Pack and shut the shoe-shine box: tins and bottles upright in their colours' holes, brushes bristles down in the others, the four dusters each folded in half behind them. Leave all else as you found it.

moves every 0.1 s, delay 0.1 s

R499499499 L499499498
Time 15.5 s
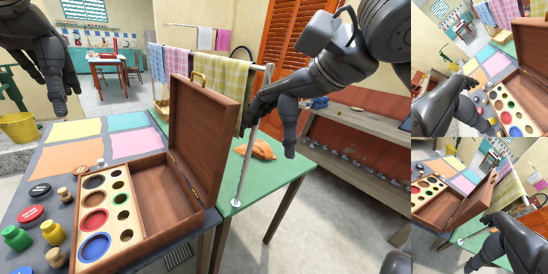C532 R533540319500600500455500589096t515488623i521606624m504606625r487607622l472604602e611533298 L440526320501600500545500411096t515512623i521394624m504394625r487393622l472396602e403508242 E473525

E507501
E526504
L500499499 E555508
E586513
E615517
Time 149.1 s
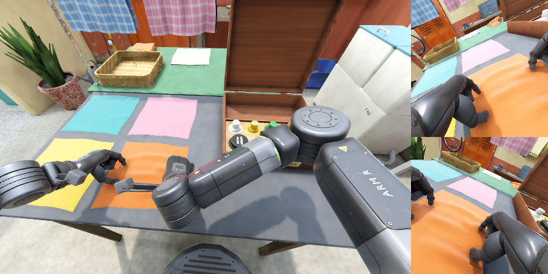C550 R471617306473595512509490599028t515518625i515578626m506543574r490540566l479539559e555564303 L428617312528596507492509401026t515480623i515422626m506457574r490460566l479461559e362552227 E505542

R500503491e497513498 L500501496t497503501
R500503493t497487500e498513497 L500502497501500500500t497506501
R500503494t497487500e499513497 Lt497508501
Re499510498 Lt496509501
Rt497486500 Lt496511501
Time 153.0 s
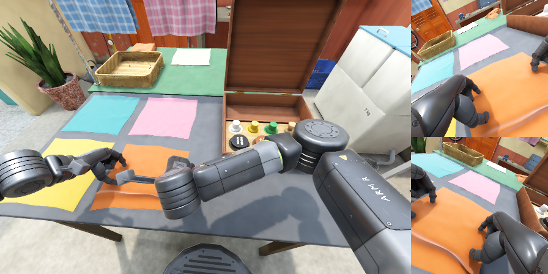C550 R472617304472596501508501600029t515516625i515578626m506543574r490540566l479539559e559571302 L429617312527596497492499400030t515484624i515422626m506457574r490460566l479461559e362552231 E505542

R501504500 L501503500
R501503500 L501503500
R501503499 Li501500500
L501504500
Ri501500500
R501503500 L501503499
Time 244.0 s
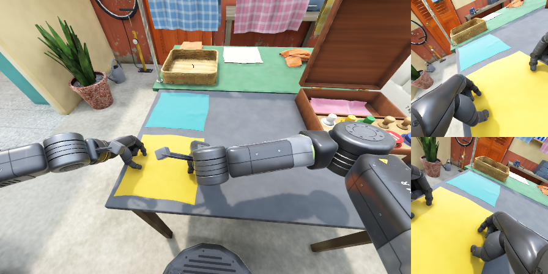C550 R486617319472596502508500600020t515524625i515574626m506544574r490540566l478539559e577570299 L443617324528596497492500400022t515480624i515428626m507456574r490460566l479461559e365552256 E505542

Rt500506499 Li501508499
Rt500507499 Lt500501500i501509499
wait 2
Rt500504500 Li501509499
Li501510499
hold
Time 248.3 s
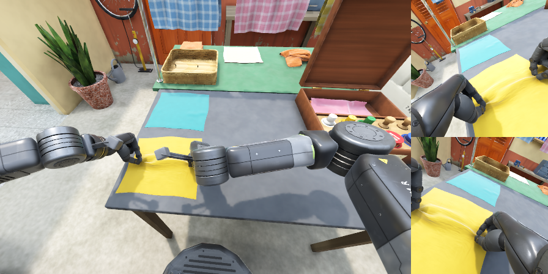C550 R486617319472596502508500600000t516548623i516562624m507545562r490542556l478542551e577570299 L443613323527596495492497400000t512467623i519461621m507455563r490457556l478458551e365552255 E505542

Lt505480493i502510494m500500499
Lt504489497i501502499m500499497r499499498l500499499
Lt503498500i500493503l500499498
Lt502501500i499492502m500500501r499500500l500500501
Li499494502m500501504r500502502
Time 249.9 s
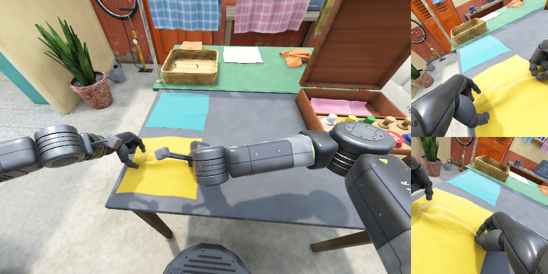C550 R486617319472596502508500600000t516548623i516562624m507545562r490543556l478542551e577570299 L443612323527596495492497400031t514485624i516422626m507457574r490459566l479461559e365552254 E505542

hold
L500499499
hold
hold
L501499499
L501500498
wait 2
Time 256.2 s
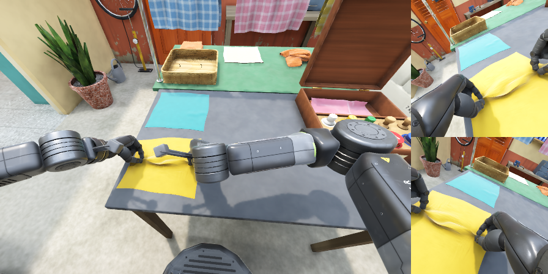C550 R487615319473596502508501600000t516548623i516562624m507545562r490543556l478542551e577568299 L443615322527596495492497400000t516455622i516440623m507455563r490458556l478458551e365552254 E505542

R501484500 L502484500501500500500
R501481500 L502482500502500500500t500498500i501502500
R501480500e499487502 L501480500i500502500
R501478500501500500500e500485502 L502477501501500500500
R502476501e500485502 L502475502502500500500t500497499i500503499
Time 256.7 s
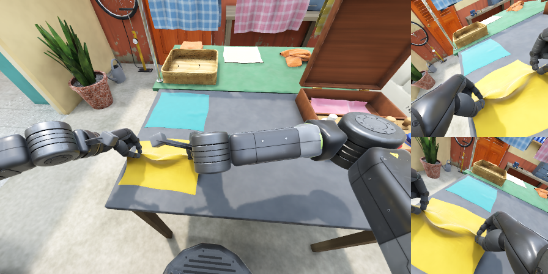C550 R487606319473596502508501600000t515548623i516562624m507545562r490543556l478542551e577564300 L443606323527596497492499400000t516455623i516440624m507455563r489457556l478458551e365551252 E505542

R502475502501500500500e500486502 L503474502
R502473504502500500500e500485502 L502473503502500500500i501504499
R502471504502500500500e500484501 L503471504502500500500t500497499
R503470504502500500500e501483500 L503469504502500500500
R505469506502500500500 L504469506502500500500
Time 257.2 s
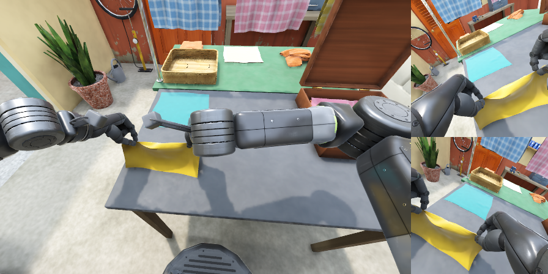C550 R487592321473596504508498600000t515548623i516562624m507545562r490543556l478542551e577555301 L444592325528596500492503400000t516455623i516440624m507455563r489457556l478458551e365549253 E505542

R506471508502500500500 L506471507502500500500
R507474509502500500500 L507473509502500500500
R508476511502500500500 L508475511502500500500
R509479511502500500500 L509478511502500500500
R509481511502500500500t502520491 L509481511e507487512
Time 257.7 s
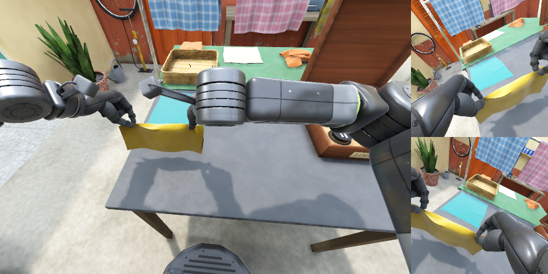C550 R490578326473596508508494600000t516548623i516562624m507545562r490543556l478542551e580548300 L447578330528596504492506401000t516455623i516440624m507455563r489457556l478458551e367545259 E505542

R509483510502500500500 L509483511502500500500
R508485510 L508485510
R508487509501500500500t502517492 L507487509501500500500
R507488508501500500500t499493503i499505502m500499506r500499504l501498504 L506488508501500500500
R506490506t499495502i499501502m500498512r500498510l501497508 L506489506502500500500
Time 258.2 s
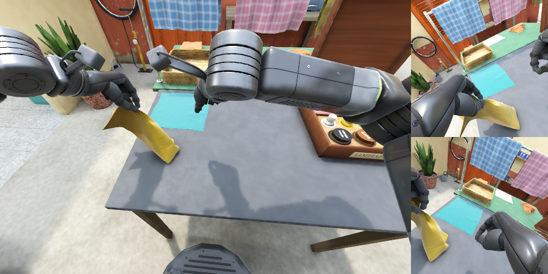C550 R494569332473596510508492599000t516551622i516561623m507545562r490543556l478542551e583544298 L451569336528596506492509401000t516455623i516440624m507455563r489457556l478458551e370539265 E505542

R505491505501500500500t500493502r500498509 L505490505
R504492504i501496500 L505492504
R504494503t500497500i501494500e504494498 L504494503
R503496502l500500501e502496499 L502496501
Ri500495500
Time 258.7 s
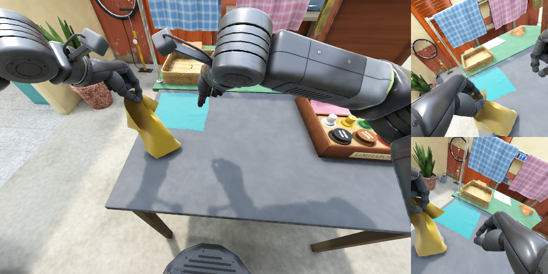C550 R497565336473596511507490599000t515544625i516560625m507543574r490540566l479539559e584542298 L453565339528596508492510401000t516455623i516440624m507455563r489457556l478458551e373537268 E505542

Ri501495500 L501498499
R501499499i501494500 L501499499
Rt501503499i501495499
Rt501514495i502486494m500500498r500500498l500501498
Rt501509497i501492497m500500497r500500497l501500497
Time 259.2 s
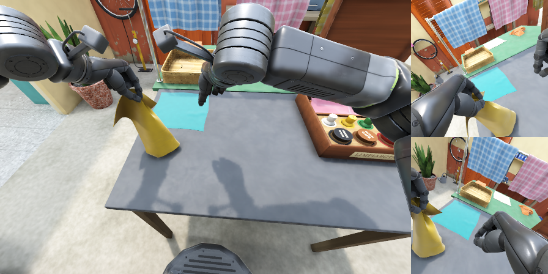C550 R497565336473596511508490599000t515542625i517554626m507543574r490540566l479539560e584541297 L453565339528596508492510401000t516455623i516440624m507455563r489457556l478458551e373537268 E505542

Rt500505499i500496499m500500497r500500497l501500497
Rm500500497r500500497l501500497
Rt501504498i501496498m500500497r500500497
Rr500501498
Rm500501498l500501499
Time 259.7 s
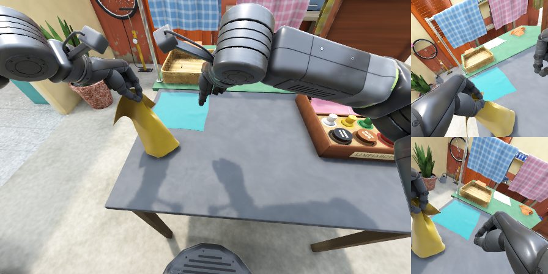C550 R497565336473596511508490599000t515543625i516554626m507543570r490540562l479539555e585541297 L453565339528596508492510401000t516455623i516440624m507455563r489457556l478458551e373537268 E505542

Ri501496499
Rt500504499
hold
hold
hold
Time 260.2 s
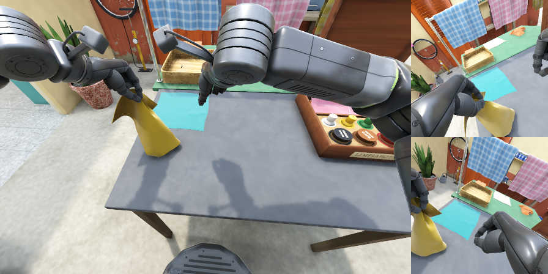C550 R497565336473596511508490599000t515543624i517554626m507544568r490541561l479540555e585542297 L453565339528596508492510401000t516455623i516440624m507455563r489457556l478458551e373537268 E505542

Rt500503499
hold
hold
hold
hold
R501500499500500501500 L501497499
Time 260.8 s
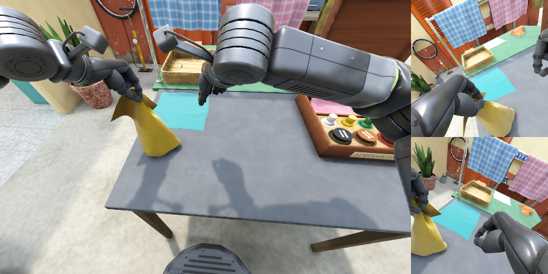C550 R497565336473596511508490599000t515543624i517554626m507544568r490541561l479540555e584542297 L453565339528596508492510401000t516455623i516440624m507455563r489457556l478458551e373537268 E505542

R501502499500500503500t500497500i499502500m500499501r500500501l500500501
R501503499500500504500t500480502i498519502m500499504r500500502l500499502 L501496499
R501504499501500505500t500466501i498533501m500500506l501498503 L501495499
R501505500501499506500t500466499i499532499r500500502l501498503 L501494499
R501507500500499507500t500478498r500500502l500500502 L502494499
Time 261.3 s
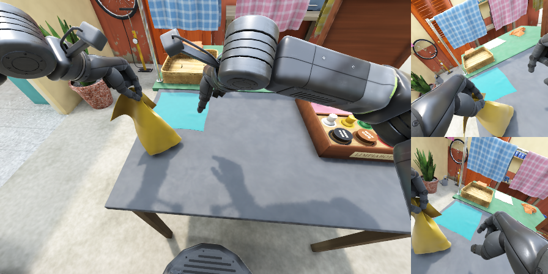C550 R496567336467594512508490599027t515518626i515578628m507544573r490541562l479539557e586544297 L453564339528596508492510401000t516455623i516440624m507455563r489457556l478458551e373536269 E505542

R501508500500499509500r500500502 L502493499
R500510500501499510500i500502500r500500502l500501501 L502492499
R500511500501499511500t500499500l500500501 L501492498
R500513501501499513500i500499500r500499501 L501491498
R501515501501499514500t500501500 L502490499
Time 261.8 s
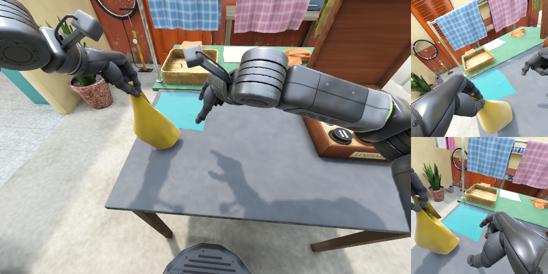C550 R496572337451586512508491599049t515503624i515591626m507544574r490541565l479539559e592554295 L454560339528596508492510401000t516455623i516440624m507455563r489457556l478458551e373535269 E505542

R501516501500499515500 L502489499
R500516501500499515500e514528487 L502489499
R500516501501499515500e513527486 L502489499
R500515500501499514500 L502490499
R500514500501499513500 L502491499
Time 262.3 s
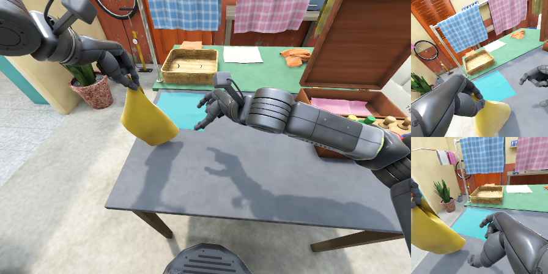C550 R494581338429570511508492599047t515504624i515590626m507544574r490540566l478539559e600569288 L454555339528596508492510401000t516455623i516440624m507455563r489457556l478458551e374533270 E505542

R500512501501499512500 L501491499
R500511500501499511500 L501491499
R500509500500500509500 L502492499
R500508500500500508500 L502494499
R500507500501499507500 L501495499
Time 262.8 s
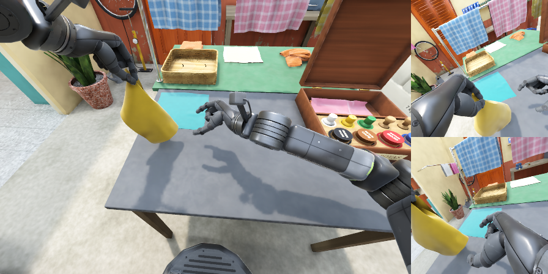C550 R493587338417554511508493599047t515504624i515590626m507544574r490540566l478539559e603582281 L454551339528596508492510401000t516455623i516440624m507455563r489457556l478458551e375532271 E505542

R501506500501499505500 L501495498
R501504500500500504500 L501496498
R500502500500500504500 L501497499
R500501499
hold
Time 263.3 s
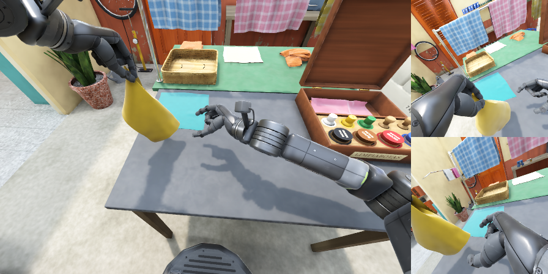C550 R493589339412547510508493599047t515504624i515590626m507544574r490540566l478539559e603587278 L454550339528596508492510401000t516455623i516440624m507455563r489457556l478458551e375531271 E505542

hold
hold
hold
hold
hold
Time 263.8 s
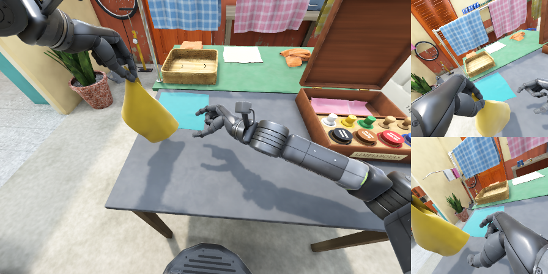C550 R493589339412547510508493599047t515504624i515590626m507544574r490540566l478539559e603588278 L454550339528596508492510401000t516455623i516440624m507455563r489457556l478458551e375531271 E505542

hold
hold
hold
hold
hold
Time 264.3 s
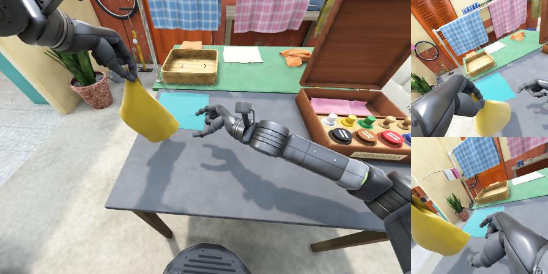C550 R493589339412547510508493599047t515504624i515590626m507544574r490540566l478539559e603588278 L454550339528596508492510401000t516455623i516440624m507455563r489457556l478458551e375531271 E505542

hold
hold
hold
hold
hold
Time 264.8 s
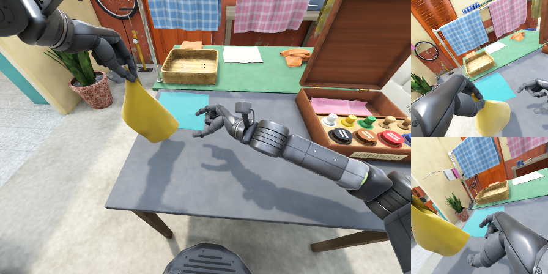C550 R493589339412547510508493599047t515504624i515590626m507544574r490540566l478539559e603588278 L454550339528596508492510401000t516455623i516440624m507455563r489457556l478458551e375531271 E505542

hold
hold
hold
R499499500t500495500i500504500
R498499501499499501500
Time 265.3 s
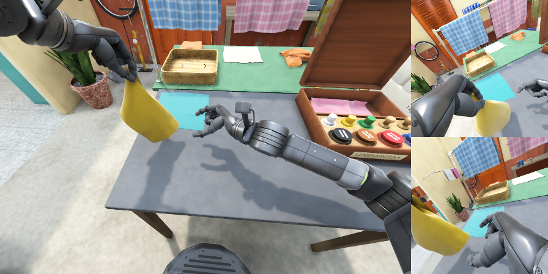C550 R493589339412547510508493599048t515504624i515590626m507544574r490540566l478539559e603588278 L454550339528596508492510401000t516455623i516440624m507455563r489457556l478458551e375531271 E505542

R496499502499498501500
R493498503499498501500
R490498505499497502500i500501500
R488498505498496503500e493493509
R486499506497495503500
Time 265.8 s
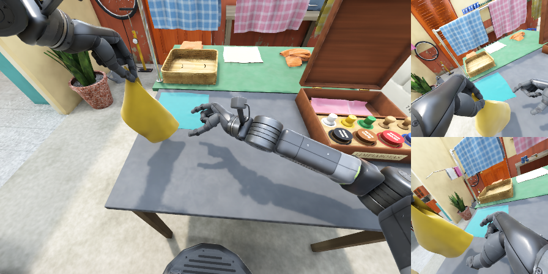C550 R489589341411545505503495600054t515499624i515594626m507544574r490540566l478539559e601587280 L454550339528596508492510401000t516455623i516440624m507455563r489457556l478458551e375531271 E505542

R484499507497494504500
R481502506498494504500
R479502505498496503500
R479503503
R482503501500499500500
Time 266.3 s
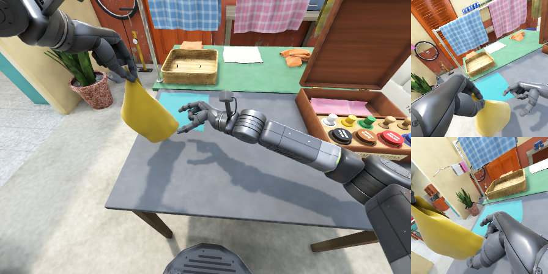C550 R478590344408539495494500600055t515499624i515594626m507544574r490540566l478539559e594584286 L454550339528596508492510401000t516455623i516440624m507455563r489457556l478458551e375531271 E505542

R485504500
R487504499
R490504499
R493503499
R495501499
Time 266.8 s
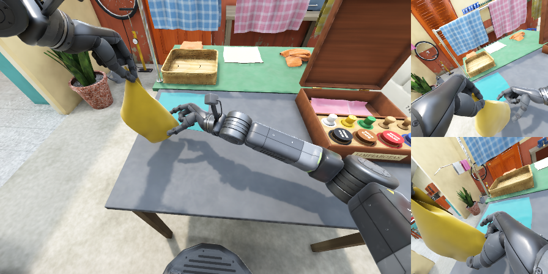C550 R471593345408539494494500600055t515499624i515594626m507544574r490540566l478539559e587588289 L455550339528596508492510401000t516455623i516440624m507455563r489457556l478458551e375531271 E505542

R497500498
hold
R500499499
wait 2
Rt500504500i500498500
Rt500506500i500496500
Rt500506500
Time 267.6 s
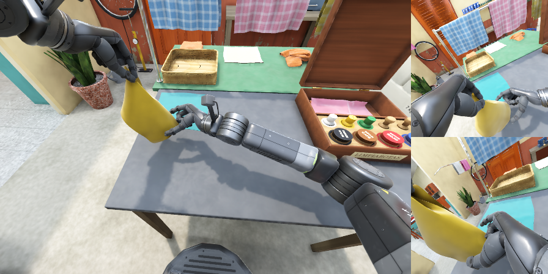C550 R469593344408539494494500600054t515500624i515594626m507544574r490540566l478539559e585589289 L455550339528596508492510401000t516455623i516440624m507455563r489457556l478458551e375531271 E505542

Rt500506500i500496500
Rt500506500i500496500
Rt500505500i500496500
Rt500505500i500496500
Rt500505500i500496500
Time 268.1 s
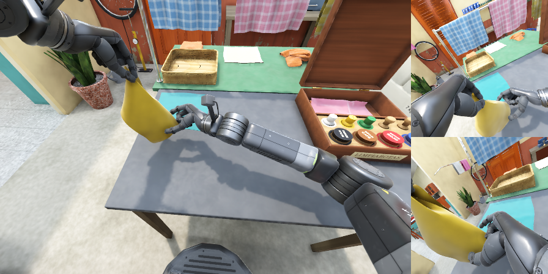C550 R469593344408539494494500600041t515509624i515587626m507544574r490540566l478539559e585589289 L455550339528596508492510401000t516455623i516440624m507455563r489457556l478458551e375531271 E505542

Ri500496500
Rt500503500i500496500
Rt500503500i500495500
Rt500503500i500495500
Rt500503500i500495500
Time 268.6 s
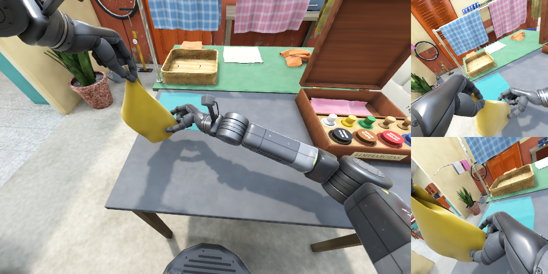C550 R469593344408539494494500600032t515515624i515581626m507544574r490540566l478539559e585589289 L455550339528596508492510401000t516455623i516440624m507455563r489457556l478458551e375531271 E505542

Rt500503500i500495500
Rt500503500i500494500
Rt500503500i500494500
Rt500504500i500494500
Ri500494500
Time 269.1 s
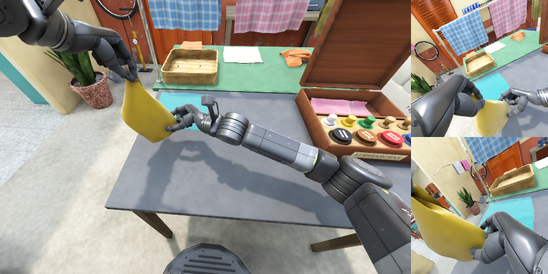C550 R469593344408539494494500600024t515519624i515572626m507544574r490540566l478539559e585589289 L455550339528596508492510401000t516455623i516440624m507455563r489457556l478458551e375531271 E505542

Rt500504500i500494500
Rt500504500i500494500
Rt500504500i500494500
Rt500504500i500494500
Rt500504500i501493500
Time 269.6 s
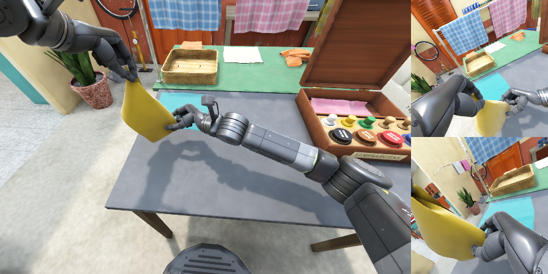C550 R469593344408539494494500600013t515525624i515563626m507544574r490540566l478539559e585589289 L455550339528596508492510401000t516455623i516440624m507455563r489457556l478458551e375531271 E505542

Rt500504500i501493500
Rt500504500i501493500
Rt500504500i501493499
Rt500505500i501493498
Rt500505500i501494498
